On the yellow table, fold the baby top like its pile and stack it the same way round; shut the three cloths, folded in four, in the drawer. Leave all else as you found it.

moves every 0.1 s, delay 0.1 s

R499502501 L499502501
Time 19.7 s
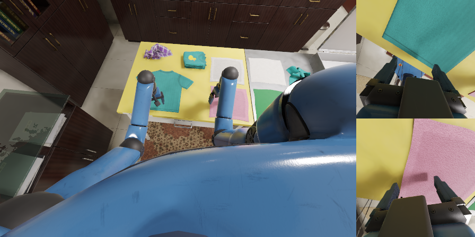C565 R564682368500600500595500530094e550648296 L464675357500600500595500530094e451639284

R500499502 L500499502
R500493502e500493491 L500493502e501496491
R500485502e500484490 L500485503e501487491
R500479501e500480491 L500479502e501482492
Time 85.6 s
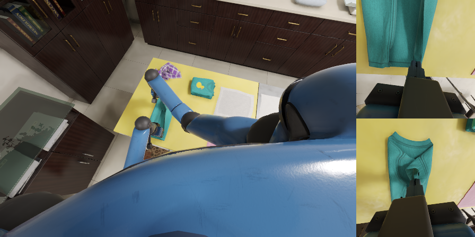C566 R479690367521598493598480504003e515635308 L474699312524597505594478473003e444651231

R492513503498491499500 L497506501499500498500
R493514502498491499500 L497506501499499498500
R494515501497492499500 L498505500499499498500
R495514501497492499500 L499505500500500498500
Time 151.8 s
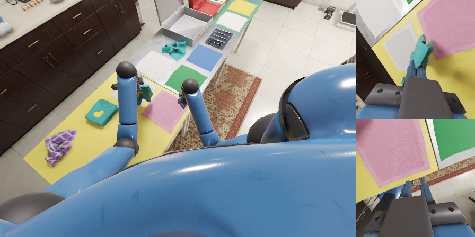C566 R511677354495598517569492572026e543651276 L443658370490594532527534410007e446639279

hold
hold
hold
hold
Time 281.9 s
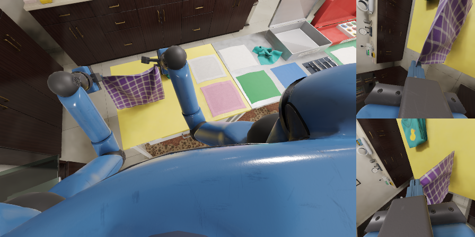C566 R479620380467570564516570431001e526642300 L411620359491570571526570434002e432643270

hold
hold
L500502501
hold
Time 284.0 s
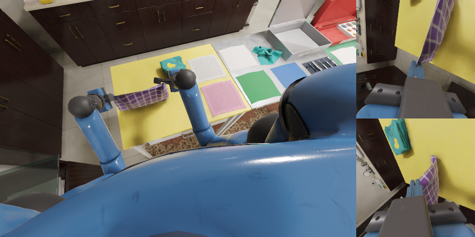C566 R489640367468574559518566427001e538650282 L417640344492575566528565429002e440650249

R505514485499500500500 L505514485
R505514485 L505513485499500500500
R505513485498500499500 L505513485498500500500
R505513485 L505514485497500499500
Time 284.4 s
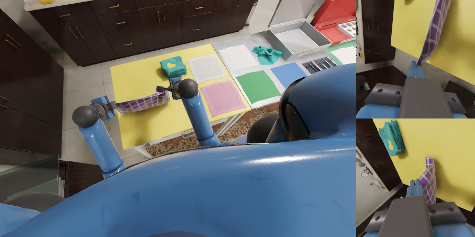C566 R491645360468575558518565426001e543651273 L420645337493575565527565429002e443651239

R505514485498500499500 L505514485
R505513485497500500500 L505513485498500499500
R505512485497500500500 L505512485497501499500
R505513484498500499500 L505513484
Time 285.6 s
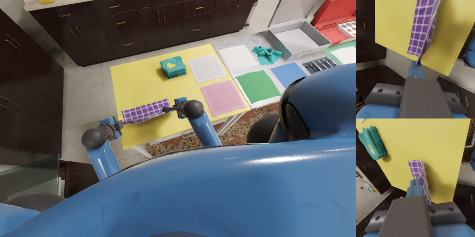C566 R498658340470581551521557421001e556650254 L426658318495581559529557423002e450650216

hold
hold
hold
L499502501
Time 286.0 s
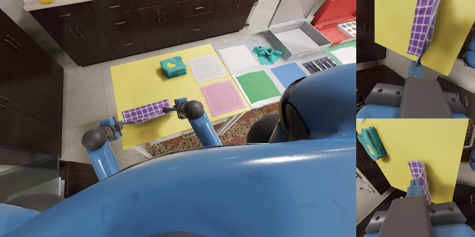C566 R498658340470581550521557420001e557650254 L426658317495581559529557423002e451649216

L499503502
R500502502
hold
hold
hold
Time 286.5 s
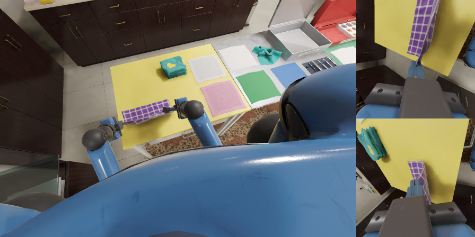C566 R498658340470581550521557420001e556650254 L426659318495581559529557423002e450650216

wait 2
R498498503 L499498503
R497494506501500500500 L498494506
R497490510502500501500 L497489510501500501500
R496487513 L496486513502500501500
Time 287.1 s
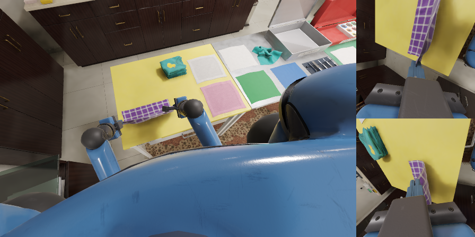C566 R497657342470581551521558421001e555650256 L425657319495581559529557423002e450650218

R495485514502500501500 L496485515502500501500
R495484514 L495484515
R495484515502501500500 L495484515502500500500
R495484515502501501500 L495484515502500500500
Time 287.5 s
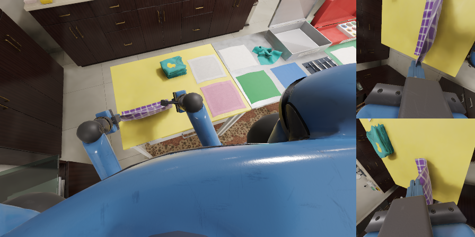C566 R496650347469579553520560423001e550651262 L424650324494579561528560425002e447651227

R495485515502500501500 L495485515502500501500
R495485515502500501500 L495484516502500501500
R495485515502500501500 L496485516502500501500
R495485516502501501500 L495485516502500501500
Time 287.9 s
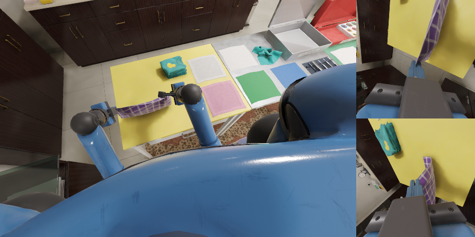C566 R494642353469577556519563424001e545651271 L422642330493577563528562427002e444651237

R495485516502501501500 L495485516502500501500
R495485516502500500500 L495485516502500500500
R495485516502500500500 L495486516502500500500
R494486517502500501500 L494486516502500501500
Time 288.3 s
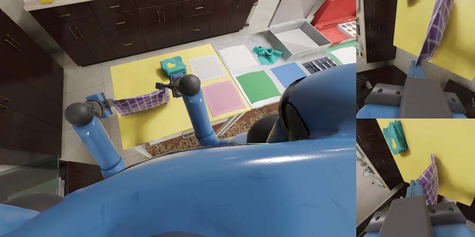C566 R492635360468575558518565426001e540650279 L420635337492575566527565429002e441650247

R494486517502500501500 L495486516502500501500
R495485517503500501500 L495486517502500501500
R495486516 L495486517502500501500
R494486516502501501500 L494486517502500501500
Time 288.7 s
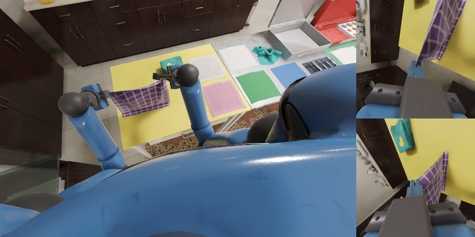C566 R489628367467572561517568429001e535648287 L418628344491573568526567431002e438648256

R494487517502501501500 L494487517502500500500
R495488516502500501500 L495488516502500500500
R496491513 L496491513
R497494509501500500500 L497494509501500501500
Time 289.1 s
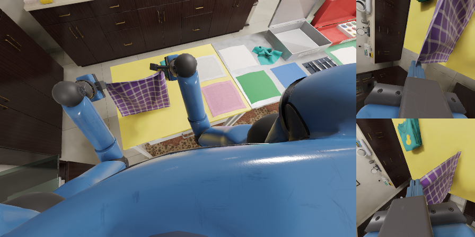C566 R487621373467570563516570430001e531645295 L416622351491571570526570433002e435646265

R499497505501500500500 L499498505
L500500502
hold
hold
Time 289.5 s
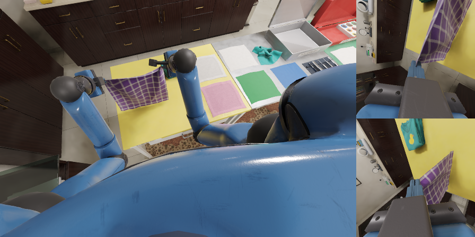C566 R487619376467570564516571431001e530644298 L415620353490570571526570434002e434644267

hold
hold
hold
hold
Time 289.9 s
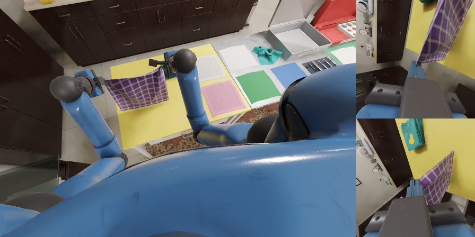C566 R487619376467570564516571431001e530644297 L415619353490570571526570434002e434644267

hold
hold
hold
hold
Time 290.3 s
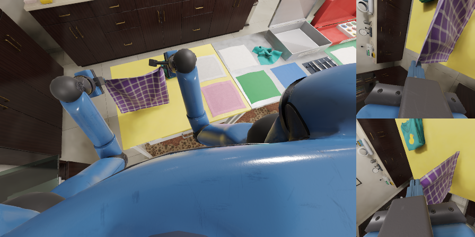C566 R487619376467570564516571431001e530644298 L415619353490570571526570434002e434644267

hold
hold
hold
hold
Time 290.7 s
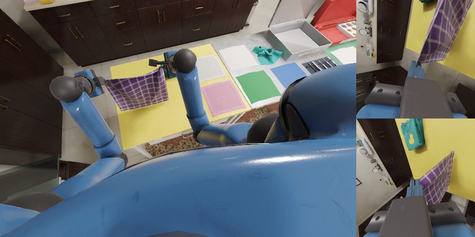C566 R487619376467570564516571431001e530644297 L415619353490570571526570434002e434644267

hold
hold
hold
hold
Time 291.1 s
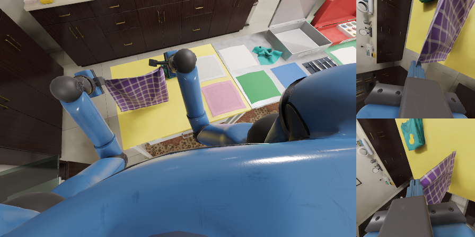C566 R487619376467570564516571431001e530644297 L415619353490570571526570434002e434644267

hold
hold
hold
hold
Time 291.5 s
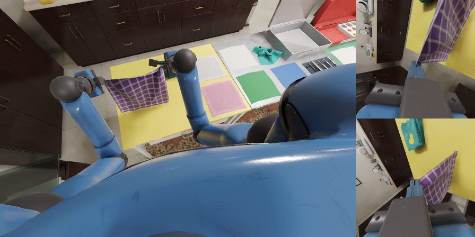C566 R487619376467570564516571431001e530644298 L415619353490570571526570434002e434644267

hold
hold
hold
hold
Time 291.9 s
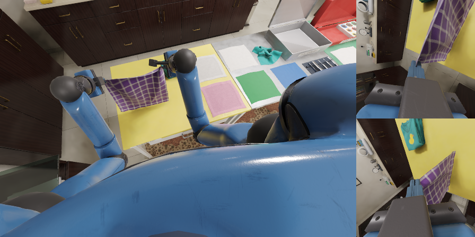C566 R487619376467570564516571431001e530644298 L415619353490570571526570434002e434644267

hold
B495500500
B482500500
B466500500
B452501500
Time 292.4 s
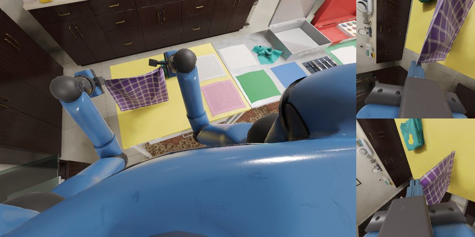C566 R487620375467570563516570431001e530644296 L415620353491570570526570433002e435644266

B444501500
B444500500
B451500500
B462500500
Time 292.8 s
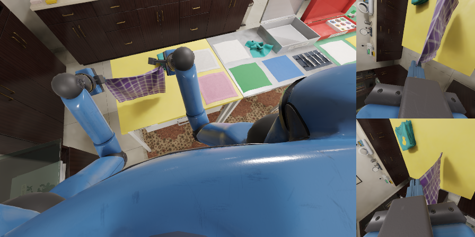C565 R485618381467569564516571432001e527643308 L413618359490569571526571434002e431644278

B476500500
B490500500
hold
L498504505
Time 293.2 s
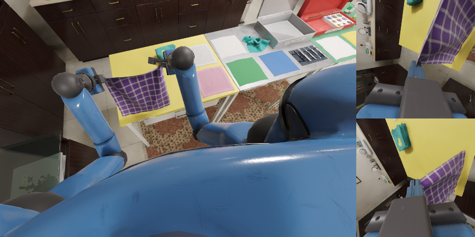C565 R485619381467569564516571431001e527643306 L413619359490570571526571434002e432644276

hold
hold
hold
hold
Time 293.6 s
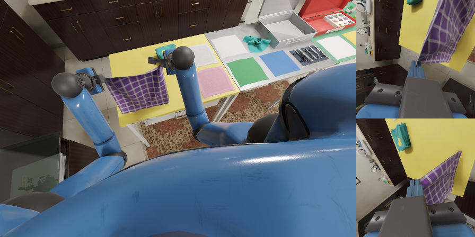C565 R485620380467570563516570431001e528643304 L413620358491570570526570434002e433643273

hold
hold
hold
hold
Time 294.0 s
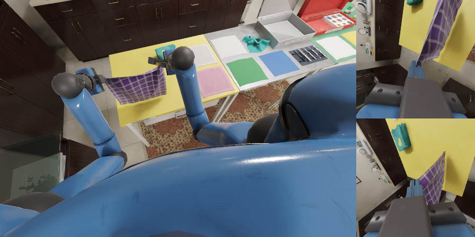C565 R485619381467569564516571431001e527643305 L413619359490570571526570434002e432644275

hold
L500501500
hold
hold
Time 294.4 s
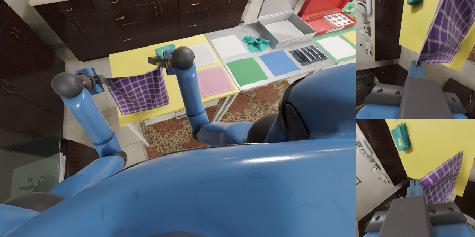C565 R485619381467570564516571431001e527643305 L413619358490570571526570434002e432644274

hold
hold
hold
R500506500 L500505500
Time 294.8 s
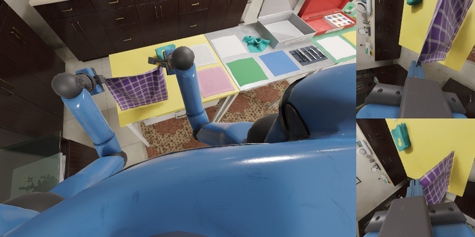C565 R485619381467570564516571431001e527643305 L413619358490570571526570434002e432644274

R501510499499500500500 L500509499
R500514499 L500514499499500499500
R500517500498500499500 L499516500
R498518504 L498517504499500499500
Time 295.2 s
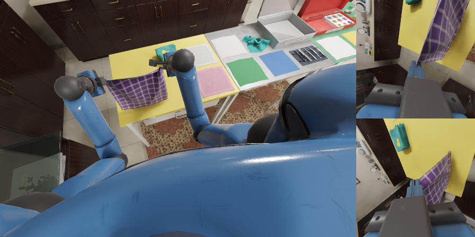C565 R485622380467570563516570431001e529644302 L413623357491571570526570433002e433645272

R497517508499500500500 L497517508499500500500
R496516513499500500500 L496517513499500500500
R495516516 L496516516499500500500
R494515516499500500500 L495515516499500500500
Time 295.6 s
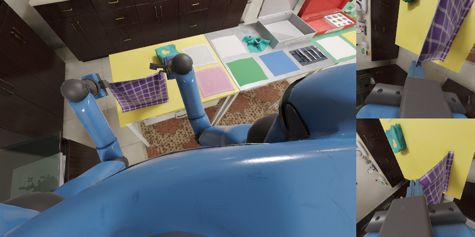C565 R485629383467572561517568429001e530645301 L412629360491572569527569432002e434646269

R495515515 L495515515499500500500
R495515515 L495514515
R495515514500500500500 L495514515
R495514514499500499500 L495515515
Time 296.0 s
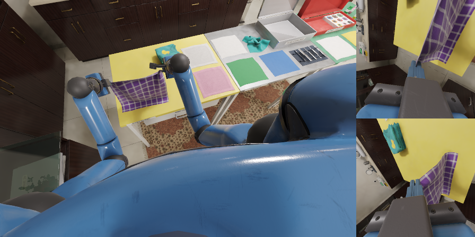C565 R483635389467572561517568428001e530645302 L411635366491573568527568431002e433645271

R495514515 L495515515499500500500
R495514516 L495514515
R495515516 L495514515
R495515515 L495514515
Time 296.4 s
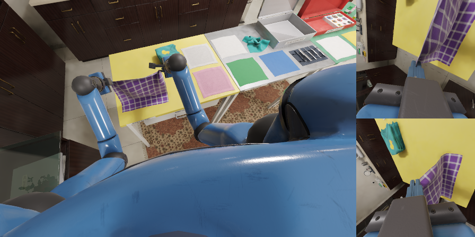C565 R481641395468573560518567428001e529644304 L409641372491573568527567431002e433644273

R495514515499500500500 L495514515
R495514515 L495514516499500499500
R495514515 L495514516
R495514516 L495514516499501500500
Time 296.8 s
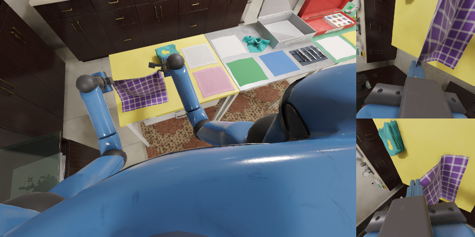C565 R479646401468574559518566427001e528642307 L407646378492574567527566430002e432643276

R494514516499500500500 L495514516
R494514516 L494514515499500500500
R495514516 L494514515
R495514516499500500500 L495514516
